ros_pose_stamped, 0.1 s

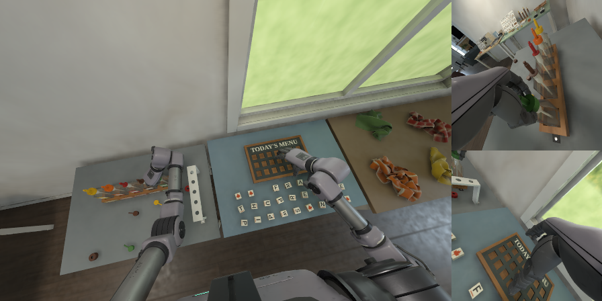R 350 -330 1092, 0 0 -100, 91 42 0, 96, tips 15 -12 123, 26 105 124, 5 106 125, -16 106 122, -40 102 103. L 451 323 954, 0 0 -100, 50 -87 0, 35, tips 15 -22 124, 23 -72 125, 5 -71 125, -11 -41 66, -27 -38 59. Base. Camera 215 -11 1789, 35 -7 -93, -20 -98 0
right_pose: {position: {x: 0.3503, y: -0.3301, z: 1.0916}, orientation: {x: 0.538, y: 0.843, z: 0.000, w: 0.000}}
right_gripper: {position: 0.0960}
right_thumb: {thumb_x: 0.0150, thumb_y: -0.0121, thumb_z: 0.1231}
right_index: {index_x: 0.0259, index_y: 0.1055, index_z: 0.1244}
right_middle: {middle_x: 0.0050, middle_y: 0.1063, middle_z: 0.1253}
right_ring: {ring_x: -0.0161, ring_y: 0.1062, ring_z: 0.1217}
right_little: {little_x: -0.0397, little_y: 0.1020, little_z: 0.1032}
left_pose: {position: {x: 0.4512, y: 0.3227, z: 0.9542}, orientation: {x: -0.966, y: -0.259, z: 0.000, w: 0.000}}
left_gripper: {position: 0.0352}
left_thumb: {thumb_x: 0.0152, thumb_y: -0.0216, thumb_z: 0.1243}
left_index: {index_x: 0.0228, index_y: -0.0725, index_z: 0.1251}
left_middle: {middle_x: 0.0050, middle_y: -0.0710, middle_z: 0.1250}
left_ring: {ring_x: -0.0113, ring_y: -0.0405, ring_z: 0.0659}
left_little: {little_x: -0.0270, little_y: -0.0376, little_z: 0.0593}
base: {forward: 0.0000, left: 0.0000, turn_left: 0.000}

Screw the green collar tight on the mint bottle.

right_pose: {position: {x: 0.3503, y: -0.3300, z: 1.0916}, orientation: {x: 0.538, y: 0.843, z: 0.000, w: 0.000}}
right_thumb: {thumb_x: 0.0150, thumb_y: -0.0120, thumb_z: 0.1231}
right_index: {index_x: 0.0259, index_y: 0.1054, index_z: 0.1244}
right_ring: {ring_x: -0.0161, ring_y: 0.1062, ring_z: 0.1218}
left_pose: {position: {x: 0.4514, y: 0.3237, z: 0.9542}, orientation: {x: -0.969, y: -0.247, z: 0.000, w: 0.000}}
left_gripper: {position: 0.0312}
left_thumb: {thumb_x: 0.0152, thumb_y: -0.0206, thumb_z: 0.1243}
left_index: {index_x: 0.0228, index_y: -0.0685, index_z: 0.1251}
left_middle: {middle_x: 0.0050, middle_y: -0.0660, middle_z: 0.1250}
left_ring: {ring_x: -0.0115, ring_y: -0.0407, ring_z: 0.0653}
left_little: {little_x: -0.0274, little_y: -0.0381, little_z: 0.0593}
